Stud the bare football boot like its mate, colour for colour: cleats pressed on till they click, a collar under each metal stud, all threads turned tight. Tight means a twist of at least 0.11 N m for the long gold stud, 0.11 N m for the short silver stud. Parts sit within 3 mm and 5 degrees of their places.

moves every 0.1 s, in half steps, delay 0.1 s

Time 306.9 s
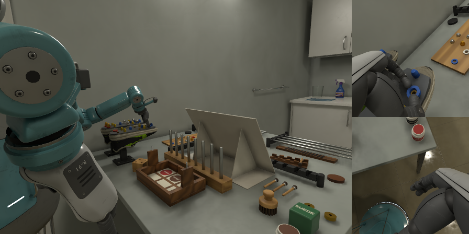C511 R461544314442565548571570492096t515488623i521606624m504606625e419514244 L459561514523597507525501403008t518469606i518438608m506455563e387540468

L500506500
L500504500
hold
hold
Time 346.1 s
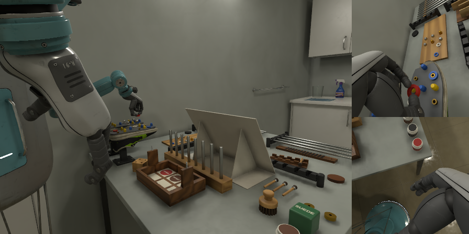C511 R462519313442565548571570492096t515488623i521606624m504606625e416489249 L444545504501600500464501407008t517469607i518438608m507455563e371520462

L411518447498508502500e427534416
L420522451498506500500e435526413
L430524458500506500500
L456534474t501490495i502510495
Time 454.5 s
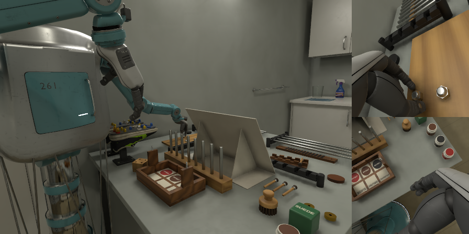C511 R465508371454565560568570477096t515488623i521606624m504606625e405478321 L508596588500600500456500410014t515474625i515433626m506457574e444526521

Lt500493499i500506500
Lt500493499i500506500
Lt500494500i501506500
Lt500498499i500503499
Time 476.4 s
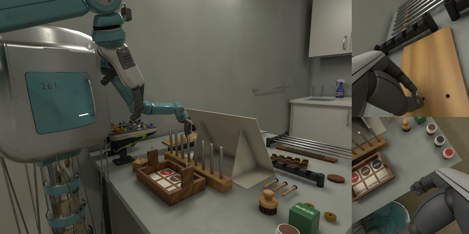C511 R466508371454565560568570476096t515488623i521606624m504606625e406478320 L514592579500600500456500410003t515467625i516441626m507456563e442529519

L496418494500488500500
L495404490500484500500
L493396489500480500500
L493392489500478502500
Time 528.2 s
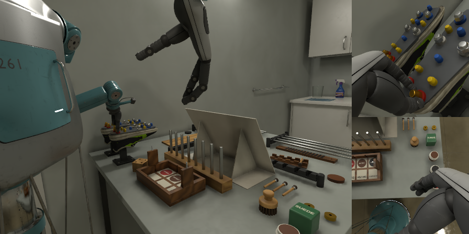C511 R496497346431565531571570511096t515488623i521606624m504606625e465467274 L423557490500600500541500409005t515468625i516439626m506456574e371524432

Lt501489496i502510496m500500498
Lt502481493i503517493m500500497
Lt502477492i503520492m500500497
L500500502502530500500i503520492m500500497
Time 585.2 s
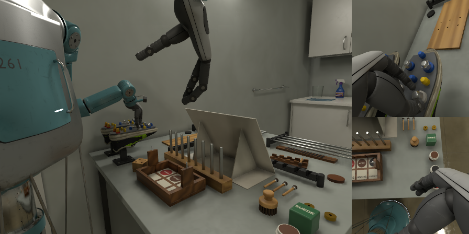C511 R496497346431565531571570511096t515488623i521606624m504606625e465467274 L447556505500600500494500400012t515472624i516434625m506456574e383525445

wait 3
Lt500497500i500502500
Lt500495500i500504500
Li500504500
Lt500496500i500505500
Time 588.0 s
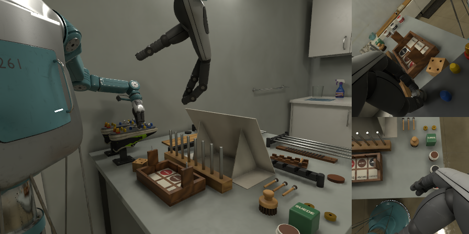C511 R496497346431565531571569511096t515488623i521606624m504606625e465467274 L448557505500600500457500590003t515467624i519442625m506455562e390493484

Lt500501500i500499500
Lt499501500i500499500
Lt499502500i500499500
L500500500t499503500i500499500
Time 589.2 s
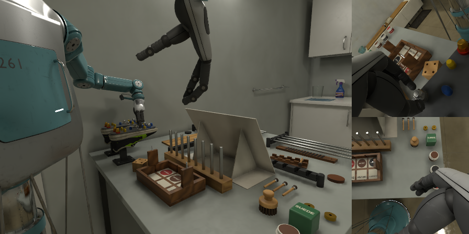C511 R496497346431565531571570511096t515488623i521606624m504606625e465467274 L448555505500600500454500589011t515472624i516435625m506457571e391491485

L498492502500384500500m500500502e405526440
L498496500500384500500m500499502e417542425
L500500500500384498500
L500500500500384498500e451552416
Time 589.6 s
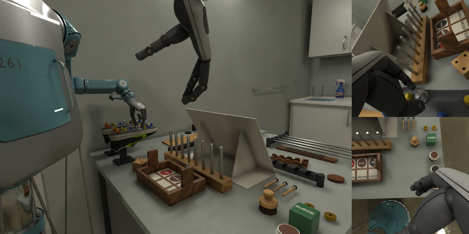C511 R496497346431565531571570511096t515488623i521606624m504606625e465467274 L448554505499600500403499526012t515472624i516434626m506457574e372497473

L500498500500384498500e479568411
L500500500500384498500e506582409
L500500500500384500500
L500500500500382500500e554576431
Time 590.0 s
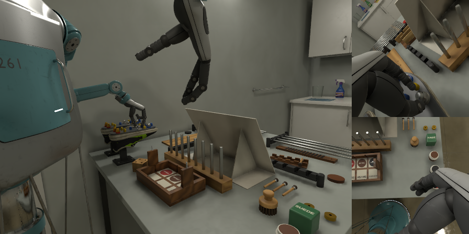C511 R496497346431565531571570511096t515488623i521606624m504606625e465467274 L447554505500600500416500446012t515472624i516435626m506456574e367511455

L498500500500382502500e574568448
L498502498500384502500e584552473
L500502498500384502500
L500500500500382502500e618538490
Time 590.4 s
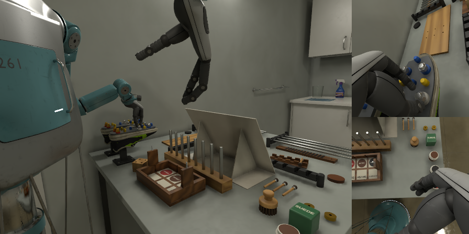C511 R496497346431565531571569511096t515488623i521606624m504606625e465467274 L447554505501600500484500401012t515472624i516435626m506456574e380525444

L500502500498382502500e635530487
L500504500500384504500
L500508498498384502500e653506483
L502512500498382502500e672488474
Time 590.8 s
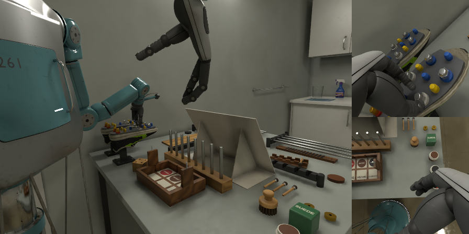C511 R496497346431566531571569511096t515488623i521606624m504606625e465467274 L447554505501600501563500422012t515472624i516435626m506456574e406531440

L504516496498400502500e654472475
L503510494498446504500e587476489
hold
L498500500498498502500
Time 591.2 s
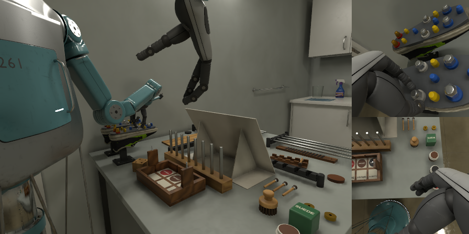C511 R496497346431565531571570511096t515488623i521606624m504606625e465467274 L448556504500600501595500468012t515472624i516435626m506456574e434528436

hold
hold
hold
hold
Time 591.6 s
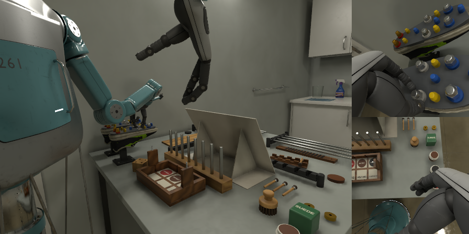C511 R496497346431565531571570511096t515488623i521606624m504606625e465467274 L447556504500600500595500468012t515472624i516435626m506456574e435527436

Lt500497500i500505500
Lt500496500
Li500506500
Lt500497500i500506500
Lt500497500i500501499
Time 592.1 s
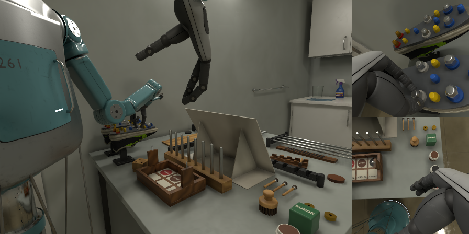C511 R496497346431565531571570511096t515488623i521606624m504606625e465467274 L447556504500600500595500468006t515469624i515439626m506456574e435527436

Lt500499500i501504499
Lt501492497i502512496m500500498
Lt501485495i503519494m500500497
L500502500500518500500t502481493i504523491m500500497e497506484
L500502500500560498500m500500497e467520463
L500500500500598498500m500500497
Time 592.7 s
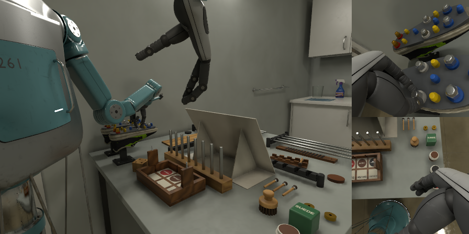C511 R496497346431565531571570511096t515488623i521606624m504606625e465467274 L447557505500600500593500464003t515467624i516442626m506456572e434528435

L500500502500614500500m500500497e385530471
L500502502500616500500m500500497e369520491
L500502502500616500500
L500502502500616498500t502481493m500500497
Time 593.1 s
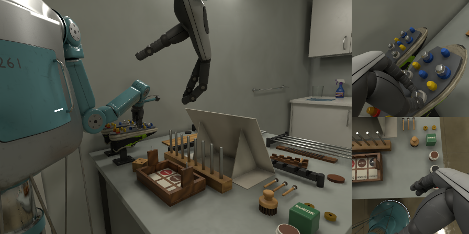C511 R496497346431565531571570511096t515488623i521606624m504606625e465467274 L447557505500600500543500410003t516467624i516442626m507456568e414533429

L500500502500616498500e368480529
L500500502500616498500m500500497
L500502502500616500500
L500502502498616500500
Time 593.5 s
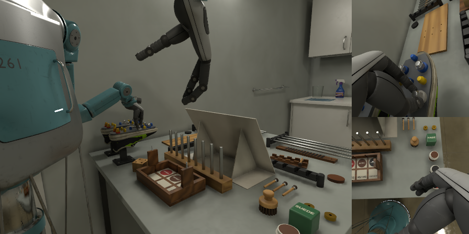C511 R496497346431565531571570511096t515488623i521606624m504606625e465467274 L447557505499600500462500408003t516467624i516442626m507456565e387530435

L500500502498616498500m500499498
L500500502498616498500e452426592
L500502502498614498500
L500502502498616500500e520444591
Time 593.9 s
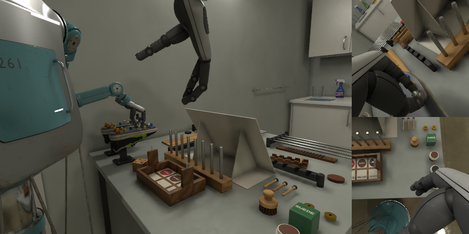C511 R496497346431565531571570511096t515488623i521606624m504606625e465467274 L448557505499600500406500467004t516467624i516442626m507455563e371515453

L500500502500616500500
L502500502500616500500
L502502502500616500500
L502502502500618500500
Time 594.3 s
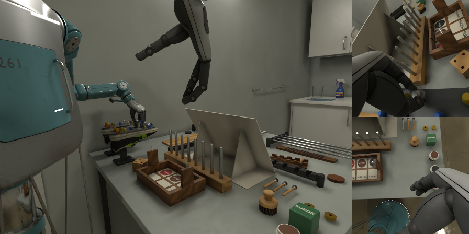C511 R496497346431565531571569511096t515488623i521606624m504606625e465467274 L448557505500600500412500547004t516467624i516442626m507455562e378504470

L502500502500616502500
L500500502500598502500t500488497i502513496
L500500504500556502500t499498499i500502499
L500500504500520502500t499501500i500499500
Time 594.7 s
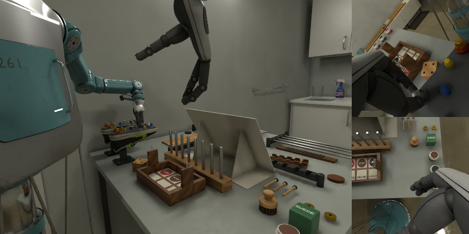C511 R496497346431565531571570511096t515488623i521606624m504606625e465467274 L448557504501600500472500596004t517467624i516442626m507455562e394496483

Lt499502500i500499500
Lt499502500i500499500
Lt500503500i500499499
Lt500503500i500497499
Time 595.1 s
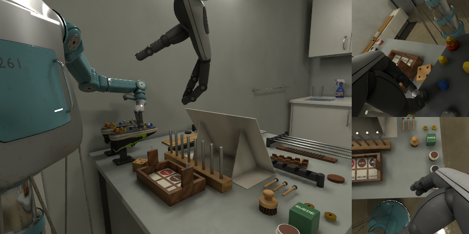C511 R496497346431565531571570511096t515488623i521606624m504606625e465467274 L448557505500600500481500598007t517469624i515439626m507455562e397495484

Lt500501500
hold
Li500498500m500501504
L500498500500482500500t499500500
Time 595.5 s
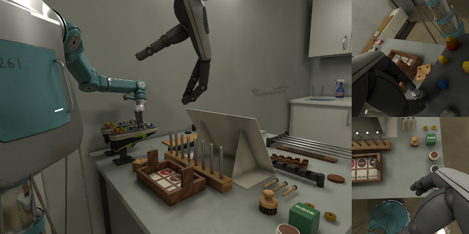C511 R496497346431565531571570511096t515488623i521606624m504606625e465467274 L448557505500600500481500598011t517471624i516436625m507455562e397495484

L500492500500440500500m500501507
L500488500500402500500t499501500m500500504
L496488502500386500500
L496492502500384500500m500500502
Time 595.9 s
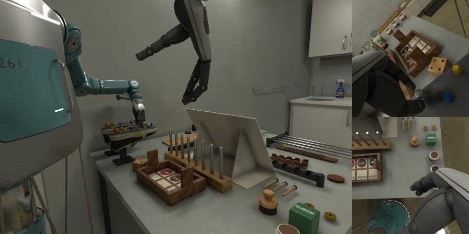C511 R496497346431565531571570511096t515488623i521606624m504606625e465467274 L448555505500600500437500578011t516472624i516434625m507456569e388499480

L498496500500384500500
L500500500500384498500t499500501m499500502
L498500500500384498500m499500502
L498500498500384498500m500500502e475548418
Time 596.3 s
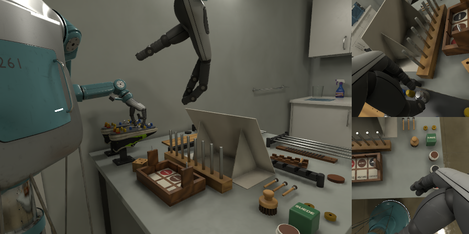C511 R496497346431565531571570511096t515488623i521606624m504606625e465467274 L448554505499600500400499505012t515472624i516434625m506456571e373507464

L500498498500384500500m500500502
L500500500500384500500m500500502e539572416
L500500500500384500500
L500502498500384500500m500500501
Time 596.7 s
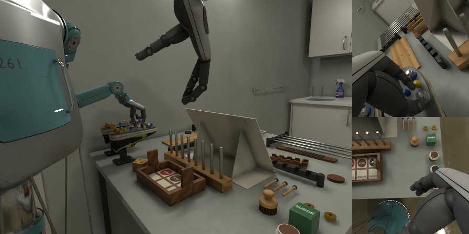C511 R496497346431565531571570511096t515488623i521606624m504606625e465467274 L447554505500600500429500430012t515472625i516434625m506456573e372519448

L500500498500382500500
L500500498500382502500
L500502498500384502500
L502504498500384502500
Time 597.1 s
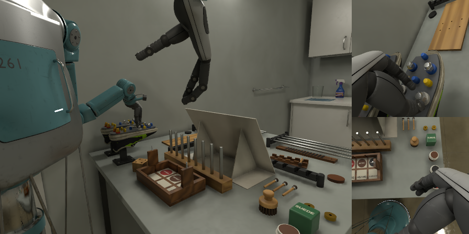C511 R496497346431565531571569511096t515488623i521606624m504606625e465467274 L447554505501600500505500400012t515472625i516434625m506456574e394531435

L502504498498384502500e629498505
L502506498498382502500
L502512500498382502500e630472517
L504514500498400502500e623464508
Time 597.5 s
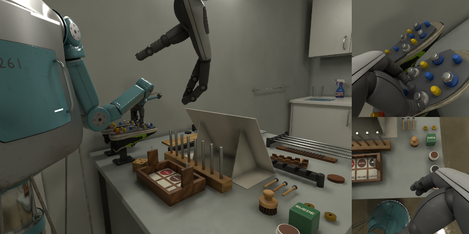C511 R496497346431566531571569511096t515488623i521606624m504606625e465467274 L447555505501600501578499437012t515472625i516434625m506456574e420532434

L504508498498446504500e576474502
L502504498498482502500
hold
hold
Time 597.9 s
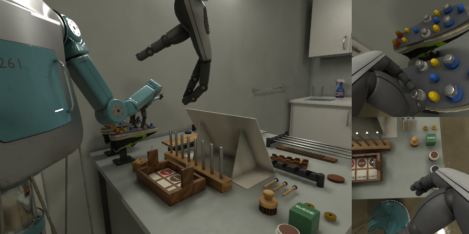C511 R496497346431565531571570511096t515488623i521606624m504606625e465467274 L447557504500600500595500469012t515472625i516434625m506456574e437527434

L500500500500490500500e518492499
L500500500500482500500t500496500i499502500e534486499
L502500500498486500500t500494500i500504500
Lt500494499i500504500
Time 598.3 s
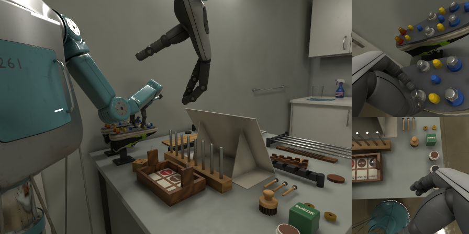C511 R496497346431565531571570511096t515488623i521606624m504606625e465467274 L448557504501600500597500476009t515470625i515435625m506456574e440526434

L500500500500498500500t500494500i500505500
Lt500499500i500505500
Lt500497499i500503499
Lt502489496i502510496m500500498
Lt502481493i503517493m500500497
L500500500500508500500t502479492i503519492m500500497e501500492
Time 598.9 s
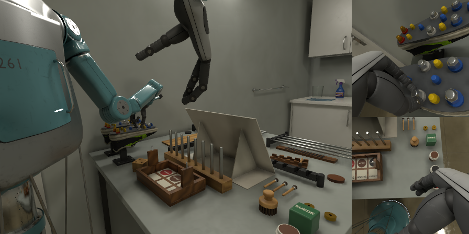C511 R496497346431565531571570511096t515488623i521606624m504606625e465467274 L447557504500600500597500478003t515466624i515439625m506456574e441525434

L498500502500548500500i503519493m500500497e483514463
L498500502500592500500m500500497
L496500502502614500500m500500497e402544454
L496500502502618500500m500500497e377540474
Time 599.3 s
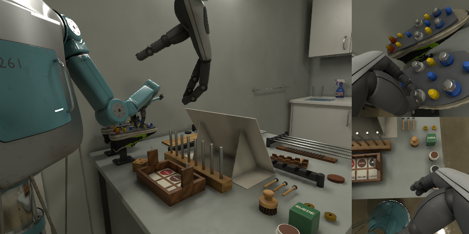C511 R496497346431565531571570511096t515488623i521606624m504606625e465467274 L448557504500600499585499447002t515465624i516440625m506456570e437528428

L498500504500618500500
L498500504500618500500m500500497e368512505
L498500504500620500500
L500500504500620498500i503517493m500500497
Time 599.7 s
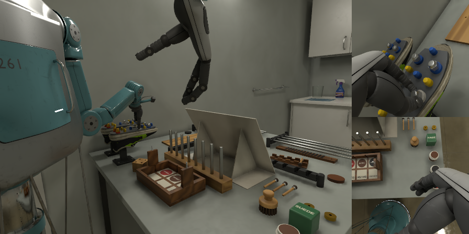C511 R496497346431565531571570511096t515488623i521606624m504606625e465467274 L447557505500600500516500401003t515466624i516441625m507456567e411534425

L500500504500618498500
L500500504500618498500
L500500504498620498500m500499499
L500500504498620498500e428434600
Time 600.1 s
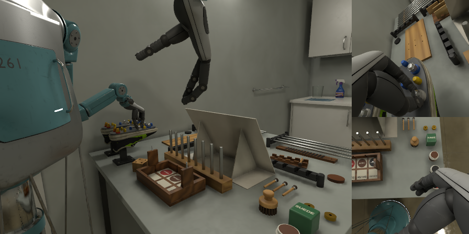C511 R496497346431565531571570511096t515488623i521606624m504606625e465467274 L447557505499600501436500423003t515466624i516441625m507456564e385529436

L502500504498618498500
L502500504498618498500e494440601
L502500504498618500500
L504500502500618500500
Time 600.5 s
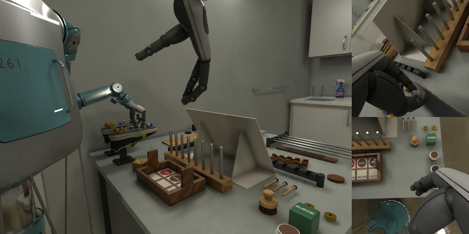C511 R496497346431565531571570511096t515488623i521606624m504606625e465467274 L447557505500600500400500498003t515466624i516441625m507455563e375515456

L504500502500620500500
L504500500498620500500
L504500500498620500500
L502498500498612500500t501484495i502513496
